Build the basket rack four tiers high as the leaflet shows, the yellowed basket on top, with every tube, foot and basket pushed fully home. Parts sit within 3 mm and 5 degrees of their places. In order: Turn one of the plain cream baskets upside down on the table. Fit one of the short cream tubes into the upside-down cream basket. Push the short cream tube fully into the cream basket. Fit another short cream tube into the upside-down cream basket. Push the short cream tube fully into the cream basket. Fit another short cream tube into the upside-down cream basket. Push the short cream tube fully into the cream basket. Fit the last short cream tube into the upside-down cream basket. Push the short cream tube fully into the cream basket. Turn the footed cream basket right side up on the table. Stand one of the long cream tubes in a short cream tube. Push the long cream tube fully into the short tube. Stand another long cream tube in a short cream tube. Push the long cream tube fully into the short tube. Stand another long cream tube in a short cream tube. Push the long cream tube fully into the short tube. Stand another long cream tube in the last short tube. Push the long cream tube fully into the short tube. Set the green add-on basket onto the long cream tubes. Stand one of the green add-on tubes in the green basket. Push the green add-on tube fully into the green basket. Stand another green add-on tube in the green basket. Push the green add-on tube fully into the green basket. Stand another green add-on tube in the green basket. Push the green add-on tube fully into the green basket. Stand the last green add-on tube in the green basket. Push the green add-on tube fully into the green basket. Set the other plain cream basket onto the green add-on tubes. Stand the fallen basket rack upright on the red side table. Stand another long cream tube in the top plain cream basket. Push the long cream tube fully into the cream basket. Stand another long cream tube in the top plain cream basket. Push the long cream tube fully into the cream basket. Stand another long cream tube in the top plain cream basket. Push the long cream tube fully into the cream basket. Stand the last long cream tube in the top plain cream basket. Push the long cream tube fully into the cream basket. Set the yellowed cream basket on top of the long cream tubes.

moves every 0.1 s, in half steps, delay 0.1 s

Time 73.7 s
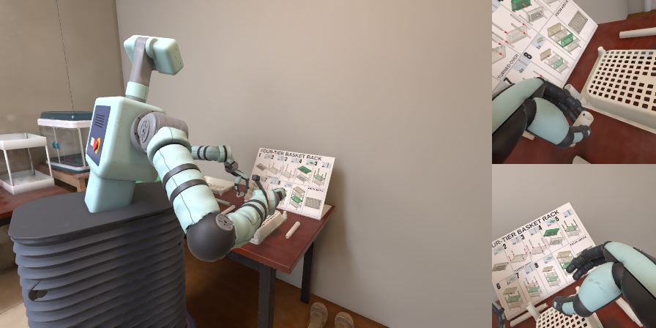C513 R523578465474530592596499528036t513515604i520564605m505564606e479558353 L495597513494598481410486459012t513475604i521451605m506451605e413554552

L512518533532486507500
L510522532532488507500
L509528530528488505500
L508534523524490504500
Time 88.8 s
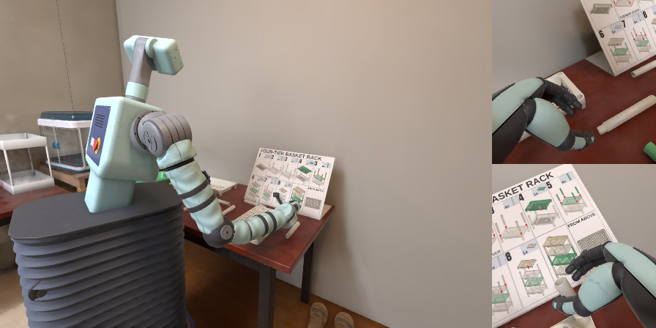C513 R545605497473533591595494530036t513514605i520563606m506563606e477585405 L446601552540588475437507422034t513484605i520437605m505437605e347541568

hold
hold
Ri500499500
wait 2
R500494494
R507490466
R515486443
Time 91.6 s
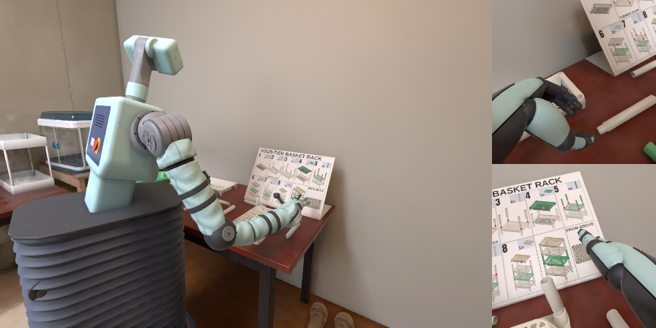C513 R548604492477548585591481536025t547587562i522620582m504629586e479584400 L446601552540588475437507422034t513484605i520437605m505437605e347541568

R496500516480492470500
R496500516480492470500
R496500516479492472500
R496500516479492472500
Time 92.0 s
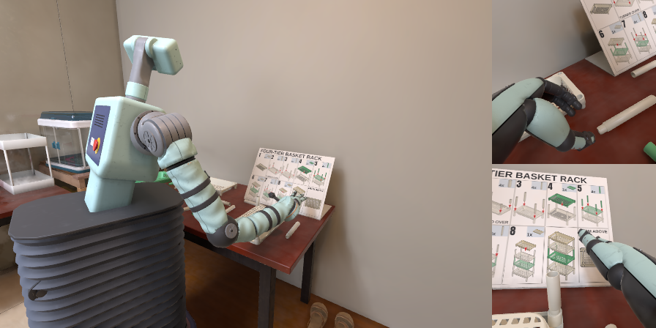C513 R547605495484565575583468545025t547587562i522620582m504629586e481583402 L446601552540588475437507422034t513484605i520437605m505437605e347541568

R496500516479492472500
R496500516480492470500
R496500516480492470500
R496502516479492472500
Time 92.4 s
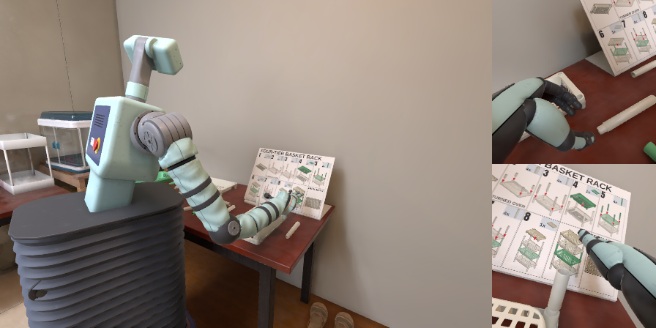C513 R547607498497578563571458556025t547587562i522620582m504629586e482583404 L446601552540588475437507422034t513484605i520437605m505437605e347541568

R496502516479492472500
R496502516480492470500
R496504516481492473500
R495506513480494475500
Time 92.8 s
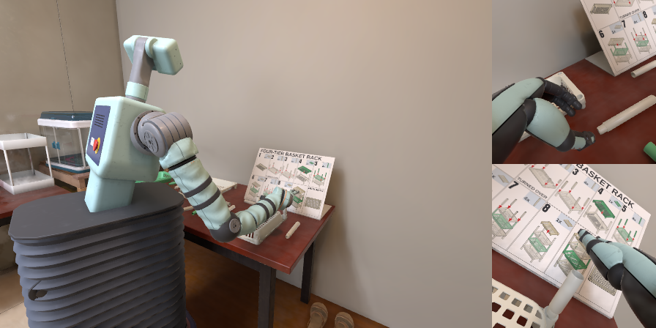C513 R547608502511586550558453567025t547587562i522620582m504629586e482583407 L446601552540588475437507422034t513484605i520437605m505437605e347541568

R495514511483494478500
R496518509488496482500
R498516506494498489500
R497512501496498494500
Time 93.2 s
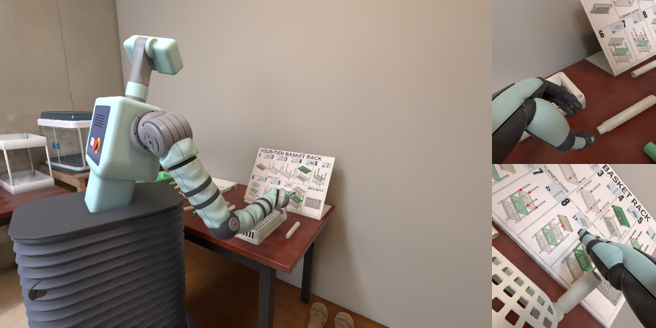C513 R546612504523588541548453574025t547587562i522620582m504629586e481583410 L446601552540588475437507422034t513484605i520437605m505437605e347541568

hold
hold
hold
R499506502
R498514504501502498500
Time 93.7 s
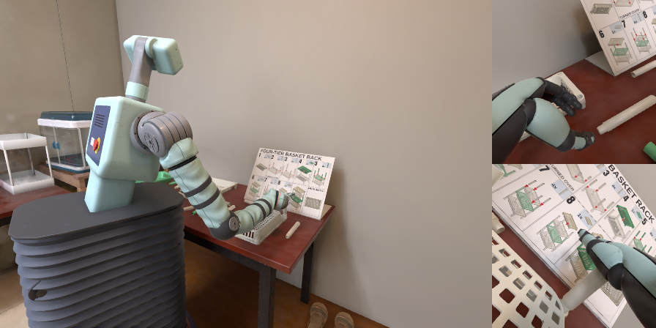C513 R546614504524588540547453575025t547587562i522620582m504629586e481583411 L446601552540588475437507422034t513484605i520437605m505437605e347541568

R499512502
R498508499
R501508498503500499500
R503512497
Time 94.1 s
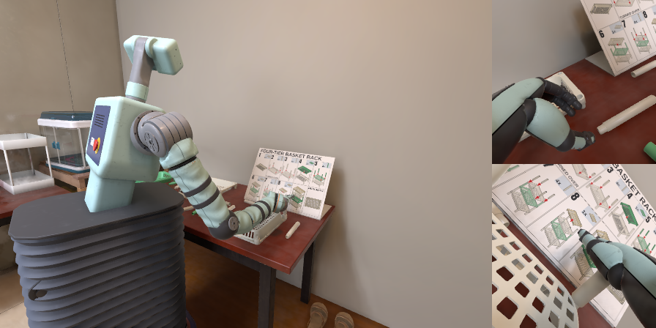C513 R546617505525588540547453575025t547587562i522620582m504629586e480584412 L446601552540588475437507422034t513484605i520437605m505437605e347541568

R503518497
R502524496
R500530496502500501500 L503498499
R500534496
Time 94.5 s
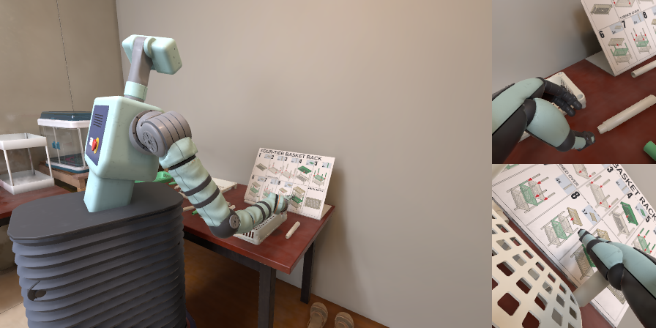C513 R547617506526587541546452574025t547587562i522620582m504629586e482583412 L446600552540588475437507422034t513484605i520437605m505437605e347541568

R502536496
R502532496
R499524497
hold
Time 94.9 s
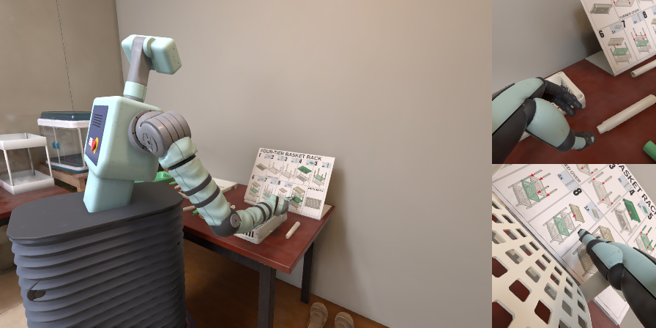C513 R547619505526588541547452574025t547587562i522620582m504629586e482582413 L446601552540588475437507423034t513484605i520437605m505437605e347541568

hold
hold
hold
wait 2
R498504495 L496498505504504495500t500504500i500497500m500496500
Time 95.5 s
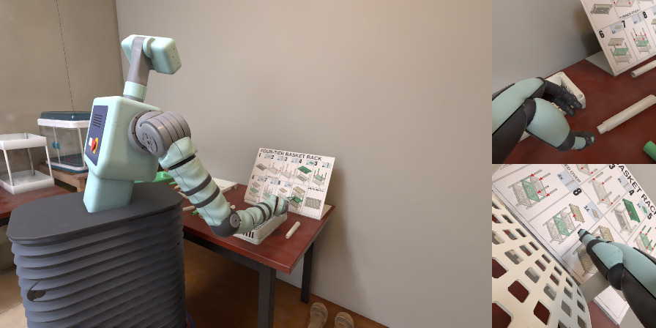C513 R547619505526587541547451574025t547587562i522620582m504629586e482582413 L446601552540588475437507422034t513484605i520437605m505437605e347541568

R501480487e495506487 L487498510510508491500t500509500i500491500m500491500
R504450474e496504472 L477496514517514485500t500510500i500490500m500490500
R505422457e500498457 L470494516520520482500
R506416438e508490445 L465496516522522483500
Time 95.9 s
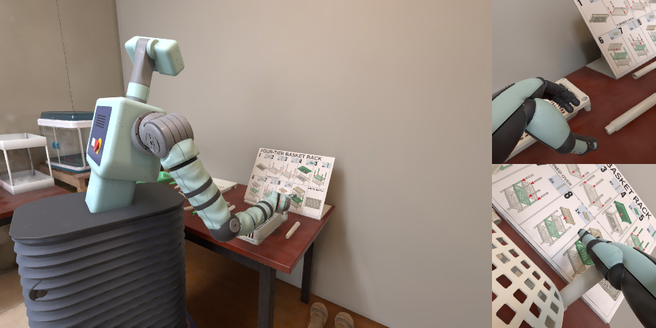C513 R548612501526588541547452574025t547587562i522620582m504629586e481584409 L443601555545587479432519429051t513492605i520429605m505429606e342540567

R509426426e513486436 L465498516524524484500
R513432421e516482431 L469500517524524488500
R514434419e516476429 L471502518524524490500
R514434419e516470429 L471500518523526492500
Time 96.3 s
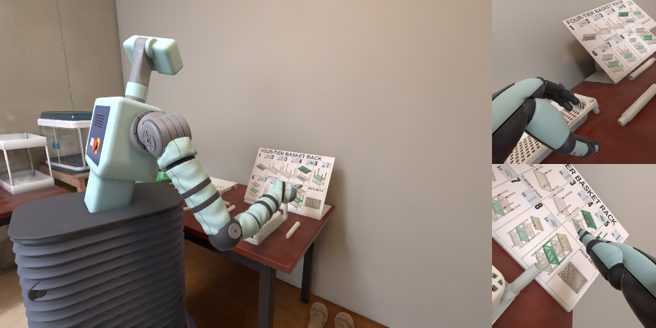C513 R551596485526587542547451574025t547587562i522620582m504629586e483581395 L436600559551585486423537448055t513494605i520427605m505427605e333537563

R513432417e517464427 L471498518524526495500
R513432417e516458429 L473500517525526497500
R514434419e514454430 L473500517527526498500
R514434419e511450431 L473500519525526502500
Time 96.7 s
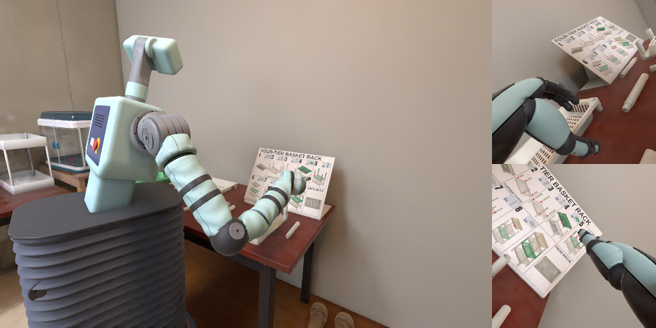C513 R554582467526587542546451574025t547587562i522620582m504629586e486574379 L430601564551585491416548472055t513494605i520427605m505427605e324540556

R513434417e508448434 L471500518524526504500
R513434421e504448439 L473498517524526505500
R513440427e502452449 L474498515523526507500
R510454446 L476498516522526509500
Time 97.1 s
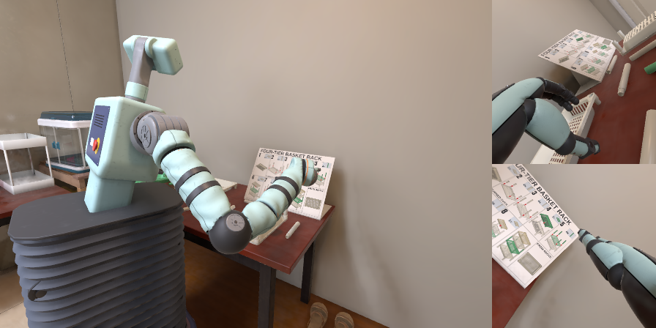C513 R557568450526587542546451574025t547587562i522620582m504629586e488562364 L424601568547588498412547499055t513494605i520427605m505427605e319547548

R506470466 L476498516521526511500
R502484484 L476498516521526513500
L476498516520526515500
L475496518522524515500
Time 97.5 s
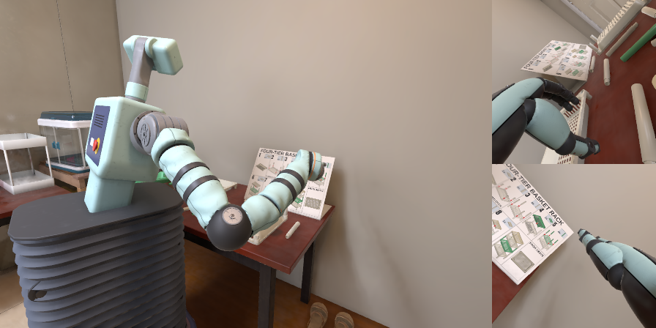C513 R558562444526587542546451574025t547587562i522620582m504629586e488557359 L418601572540592504411537524055t513494605i520427605m505427605e319544550

L476496516521524517500
L477498514518524518500
L477498514518524520500
L477502514518522520500
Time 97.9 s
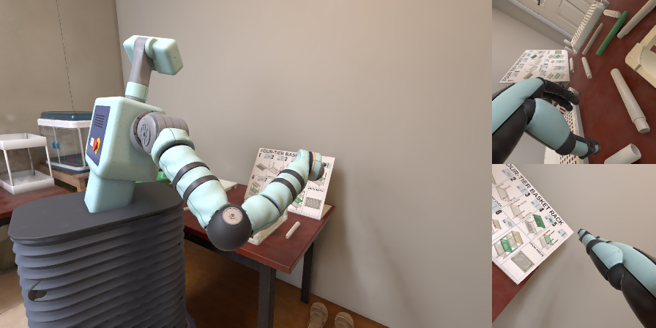C513 R558563444526587542547451574025t547587562i522620582m504629586e488557358 L413601576529595512413520545055t513494605i520427605m505427605e320535555

L479506513516518519500
L485516511512514518500
L488526508507512514500
L492524503504508506500
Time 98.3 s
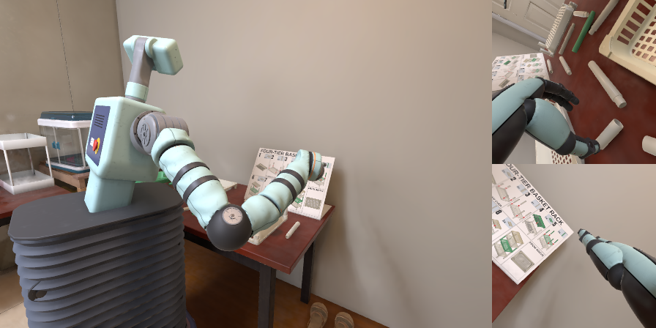C513 R558563444526587542547451574025t547587562i522620582m504629586e488557358 L409605579517597519419503558055t513494605i520427605m505427605e324529560

L496518500503502503500
hold
hold
L498498499
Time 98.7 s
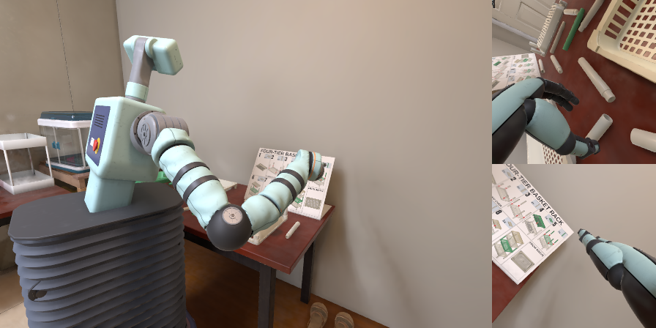C513 R558563444526587542547451574025t547587562i522620582m504629586e488557358 L408608579515597520420500560055t513494605i520427605m505427605e326531560

hold
L498500499t500497500i500503500m500503500
L498508499t500495500i500505500m500505500
L498520499m500505500
L498528499500498500500t500496500i500505500m500505500
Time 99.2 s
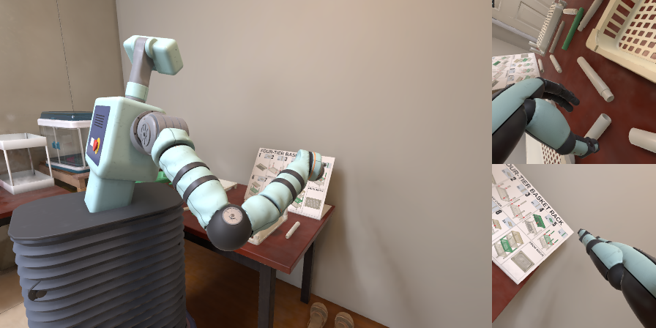C513 R558563444526587542547451574025t547587562i522620582m504629586e488557358 L408609580515597520420500560050t513492605i520429605m505429605e326532560

L499530497t499496500i500505500m500505500
L499528497t499496500i500505500m500505500
L499522497t500496500i500505500m500505500
L500512500503498499500t500496500i500505500m500505500
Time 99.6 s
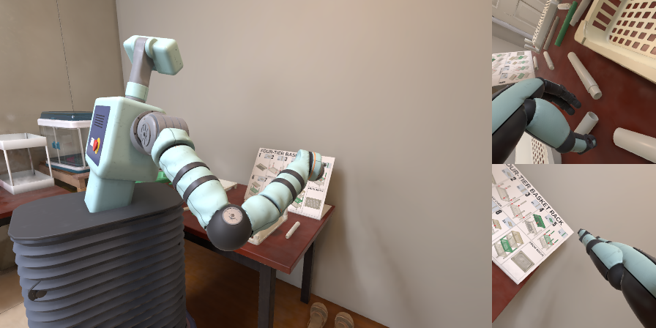C513 R558563444526587542547451574025t547587562i522620582m504629586e488557358 L408616579515597520419500559039t513487605i520435605m505435605e327537559

L500506500t500496500i500505500m500505500
L498502499500500500500t500496500i500505500m500505500
Lt500495500i500505500m500506500
Lt500495500i500506500m500506500
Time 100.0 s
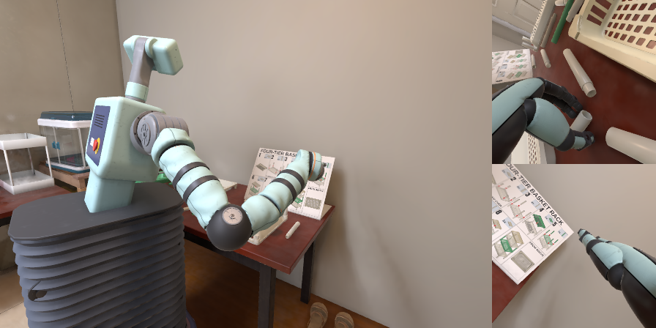C513 R558563444526587542547451574025t547587562i522620582m504629586e488557358 L408619579515597521419500559029t513483605i520441605m505442606e327539559

Lt500495500i500506500m500506500
Lt500495500i500506500m500506500
Lt500495500i500506500m500506500
Lt500494500i500507500m500506500
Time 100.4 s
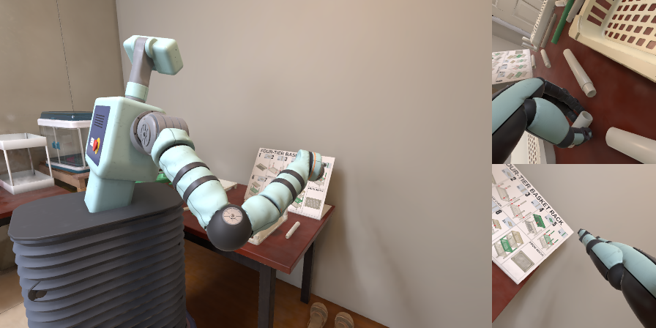C513 R558563444526587542547451574025t547587562i522620582m504629586e488557358 L408619579515597521419500559017t513477605i520447606m505449606e327539559

L498498499t500498499i500504499m500502499
L498492499t500492497i499504498m500504497
L498484499t501486495i499505497m500506496e496498498
L498470499t502482494i499507497m500507496
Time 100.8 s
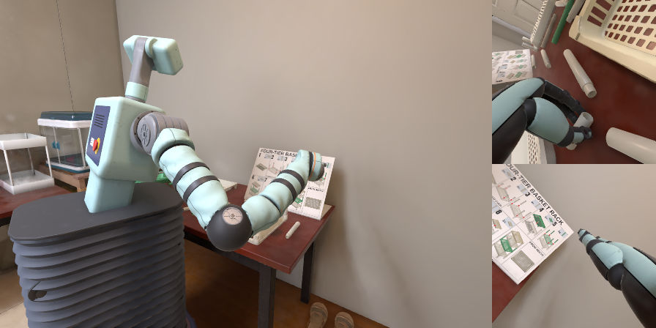C513 R558563444526587542547451574025t547587562i522620582m504629586e488557359 L408618579515597521419500559014t513477605i520451606m505451606e327539559

L498458499t501485496i499506498m500506497
L499456497t501486496
L500460500m499507497
L500476500
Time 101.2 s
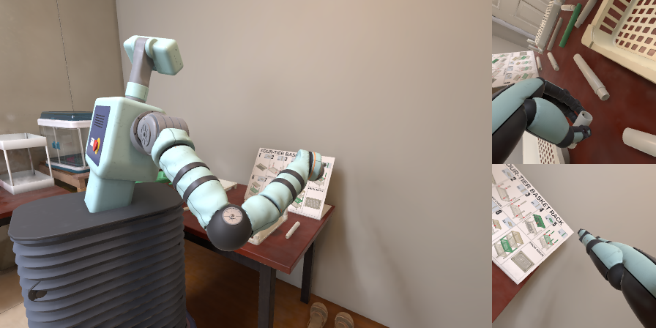C513 R558563444526587542547451574025t547587562i522620582m504629586e488557358 L408611579515597521419500559012t513475604i520450605m506451605e325533559

hold
L498496499t501489497i499506498m500506498
hold
L499496497
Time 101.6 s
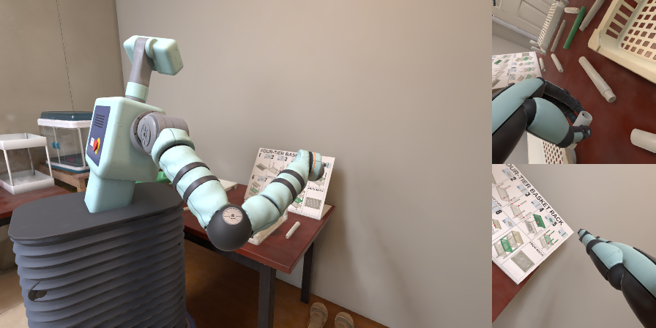C513 R558563444526587542547451574025t547587562i522620582m504629586e488557358 L408608580515597521419500559012t513475604i520450605m505451605e325531560

L505496489496496494500
L510496480492492488500
L519494469486488481500
L526492459482484475500
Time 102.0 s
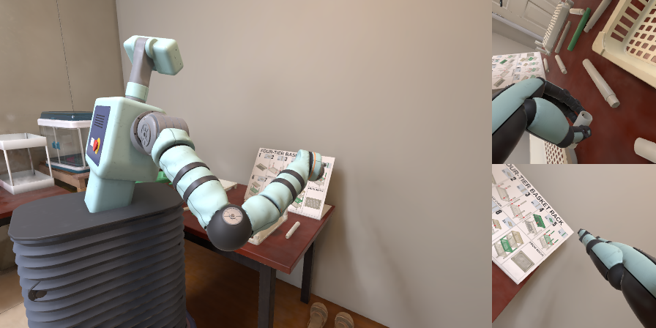C513 R558563444526587542547451574025t547587562i522620582m504629586e488557358 L409608577519597518417505556013t513475604i520450605m506451606e324533559

L527492455481482473500t501488497m499507497
L527492455481480473500t502486497i499507498
L527494455482480475500t502485495m499508496
L528494453479480476500t502484495i498508497
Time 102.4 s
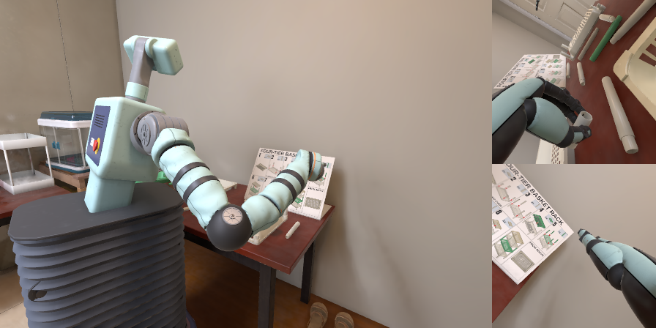C513 R558563444526587542547451574025t547587562i522620582m504629586e488557358 L416606568535593509414529542012t513475605i520450605m505451606e320542552

L531492452479480478500t501487496i498507498m500507497
L531492452478480480500t501489497i498506498m500506497
L531494452478478480500i499506498
L531494450477478482500
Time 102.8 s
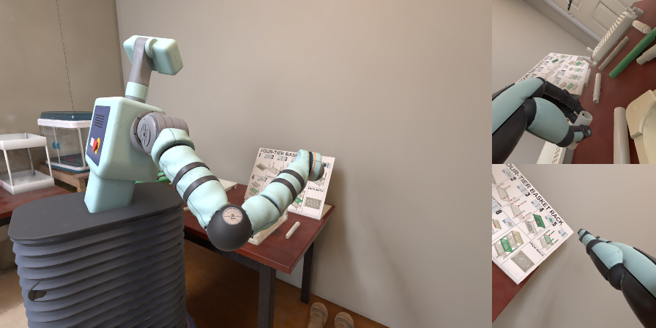C513 R558563444526587542547451574025t547587562i522620582m504629586e488557359 L424605557549587501415548522012t513475604i520450606m505451606e318552543

L532492448475478483500
L532492448474478485500t501488497
L532492448475478487500
L535490447472478489500t501486496i499507498
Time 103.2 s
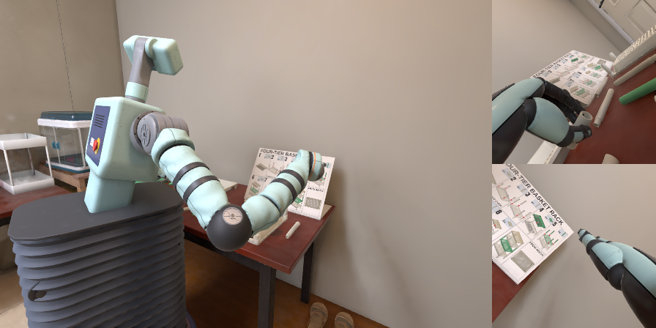C513 R558563444526587542547451574025t547587562i522620582m504629586e488557359 L431604546560580495420560497012t513476605i520450606m505451605e318561536

L535490447471480492500t501484495m500507497
L535492447470480494500i499508497
L535492447469482496500e536518517
L536490445468484498500i498508497e540522512
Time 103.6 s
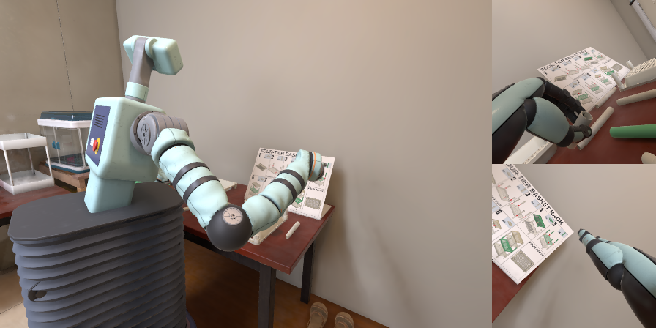C513 R558563444526587542547451574025t547587562i522620582m504629586e488557359 L440602534567574488427562471012t513475605i520450606m505451605e323564538

L536490445467486501500e542530502
L536492445466486503500e544536494
L537492446466490503500e546536493
L540490445465492505500e549534492
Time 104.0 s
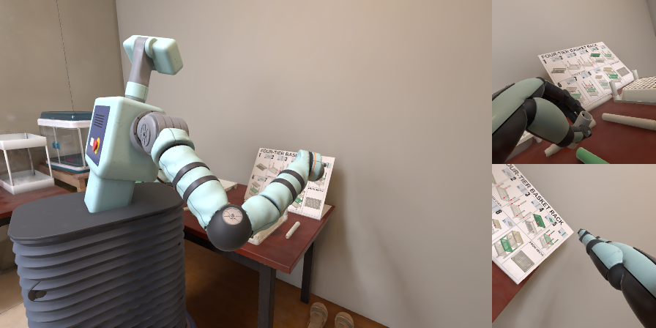C513 R558563444526587542547451574025t547587562i522620582m504629586e488557359 L448601522569569478432551448012t513475605i520450605m506451605e332571539

L538490444465494507500e552532494
L537490446465498507500
L539490447466502510500
L539490447465504511500
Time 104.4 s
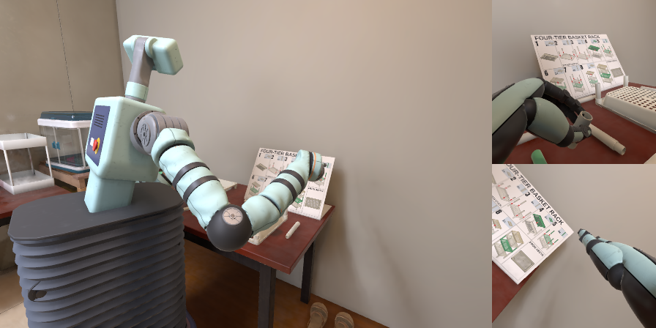C513 R558563444526587542547451574025t547587562i522620582m504629586e488557359 L457600509567565463433531433012t513475605i520450605m506451605e343578537

L537490446465506511500
L538490449468510510500e564508512
L538492449468514510500e568502519
L538492451468516510500e568498519
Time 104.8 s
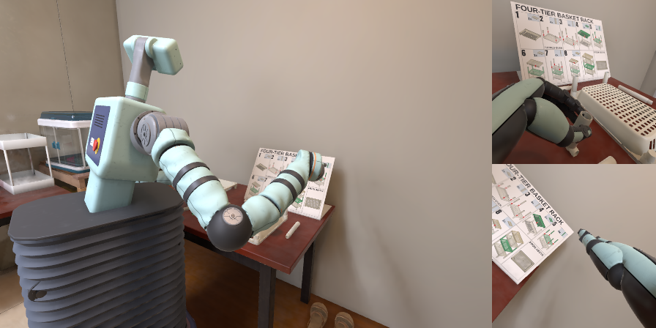C513 R558563443526587542547451574025t547587562i522620582m504629586e488557359 L466598496559558444428507431012t513475605i520450605m506451605e356582536

L538492451469518511500e571492523
L537492453472520510500e574484526
L537492453472522510500
L536494454475524509500
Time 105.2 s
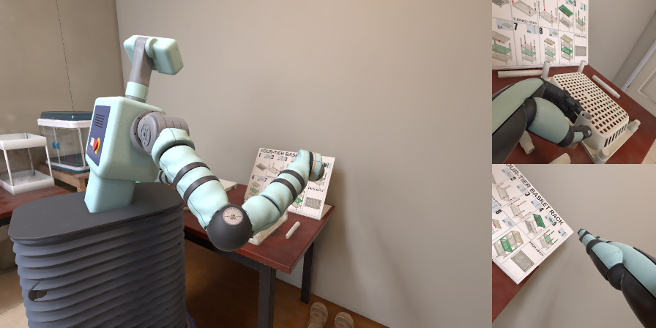C513 R558563444526587542547451574025t547587562i522620582m504629586e488557359 L475597484546546424419486442012t513475605i520450605m506451605e371581540

L535498458477524508500
L531502463478522506500
L521512474483516504500
L513520484490512502500
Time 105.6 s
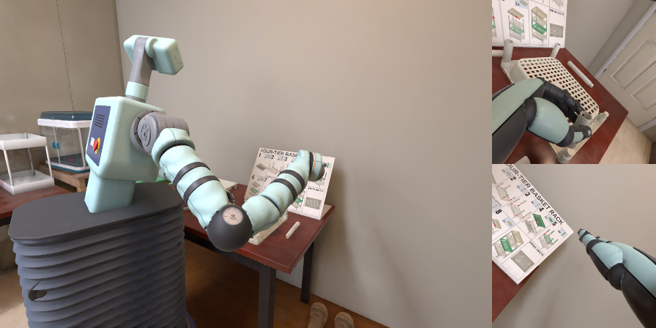C513 R558563444526587542547451574025t547587562i522620582m504629586e487557358 L482596474529533410412472461012t513475605i520450605m506451605e387576545

L506518492
L503514499498502499500t501485496i499506498
L500506500t501489497i499505499m499505498
hold
